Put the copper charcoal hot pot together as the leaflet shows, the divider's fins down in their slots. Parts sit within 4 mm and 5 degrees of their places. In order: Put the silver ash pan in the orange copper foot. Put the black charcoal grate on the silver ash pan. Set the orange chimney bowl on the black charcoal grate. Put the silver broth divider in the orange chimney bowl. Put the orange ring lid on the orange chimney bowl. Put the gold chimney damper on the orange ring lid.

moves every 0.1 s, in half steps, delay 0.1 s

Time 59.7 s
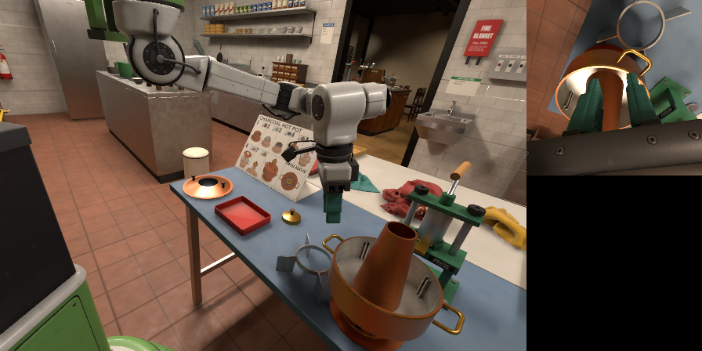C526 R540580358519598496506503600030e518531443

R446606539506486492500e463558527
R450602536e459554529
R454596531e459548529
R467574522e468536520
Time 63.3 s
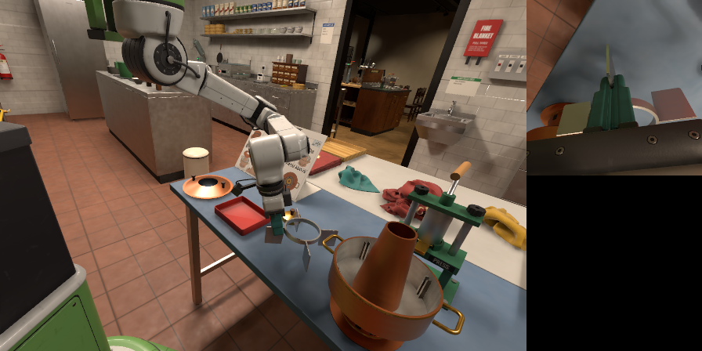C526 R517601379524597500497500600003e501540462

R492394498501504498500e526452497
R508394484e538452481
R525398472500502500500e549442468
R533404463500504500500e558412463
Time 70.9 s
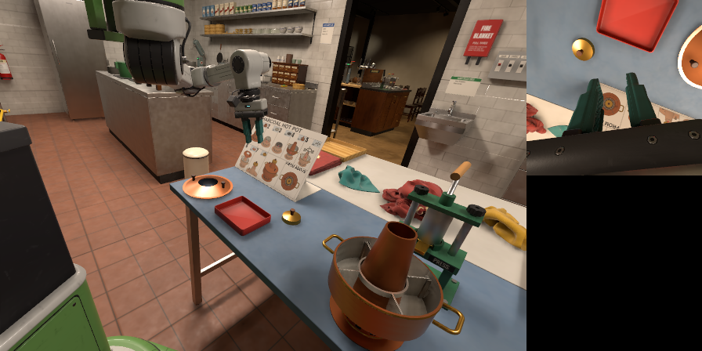C526 R494565442518598495407519531030e417528491

R408556580e327524426
R406562575e341522411
R407566569e361522400
R407568564e383516397
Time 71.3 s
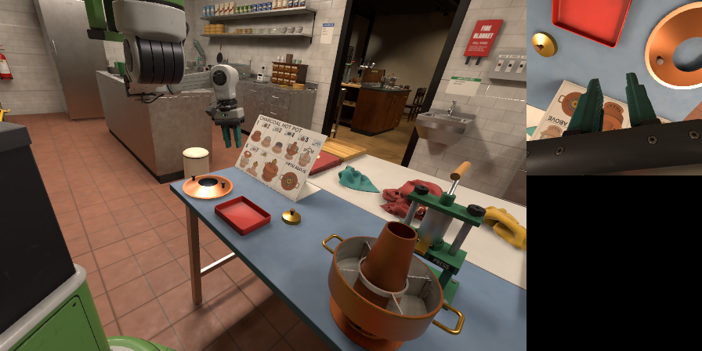C526 R475578458518598495407519531030e383533473

R407570564e401524393
R406572562e418524394
R406574557
R405576554
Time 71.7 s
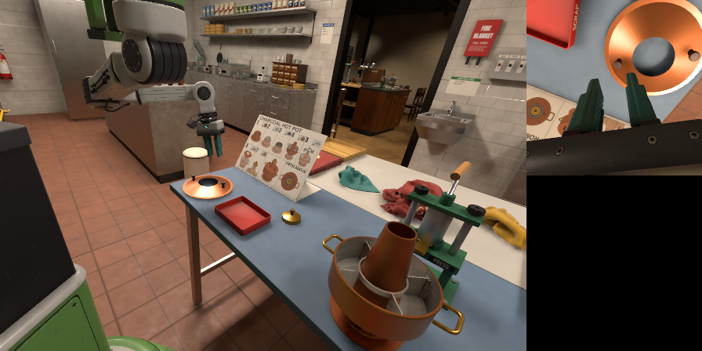C526 R455593471518598495407519531030e365537451

R406576553
R410574550
R418568545
R440554533
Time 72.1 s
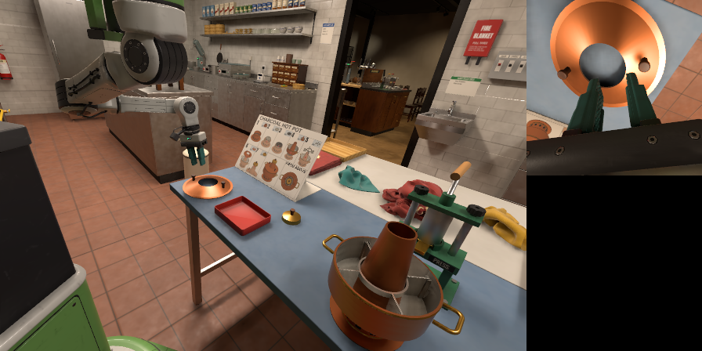C526 R436609481518598495407519531030e359539438

R462538519
R482520509e499500497
hold
hold
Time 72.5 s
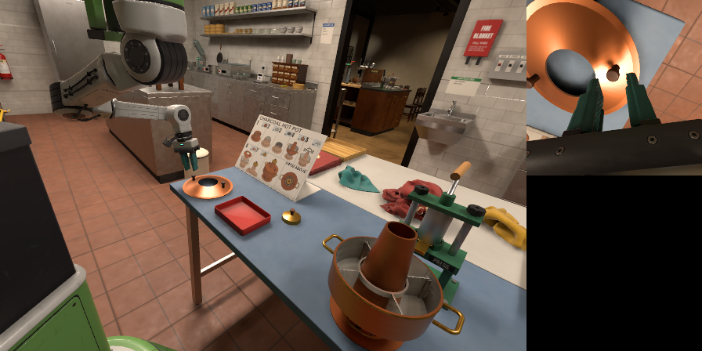C526 R431614484518598495407518531030e358540436

R502498501500498500500
hold
hold
hold
R504514497
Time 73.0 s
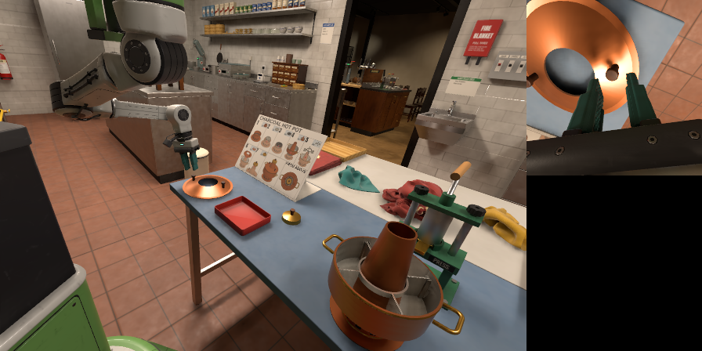C526 R431614484518598495406518530030e358540436

R507530495
R510542494499500502500
R510544494499500502494
R508538497
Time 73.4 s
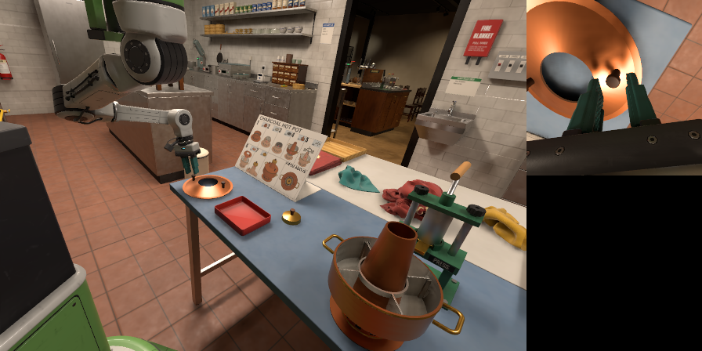C526 R433621483517598495406518530030e360544436

R505526498
R503514499
hold
hold
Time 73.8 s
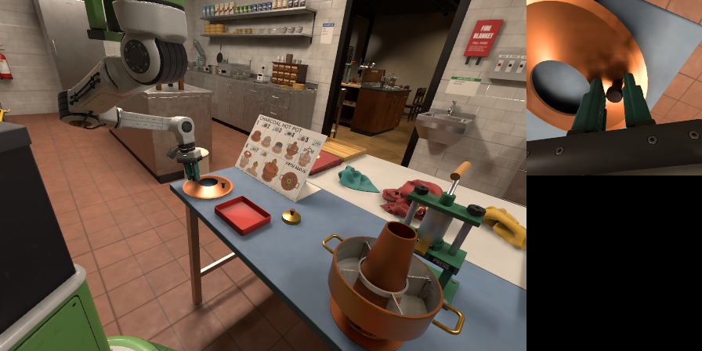C526 R434626483517598495406518530024e362547436

R500498500500500500476
hold
hold
hold
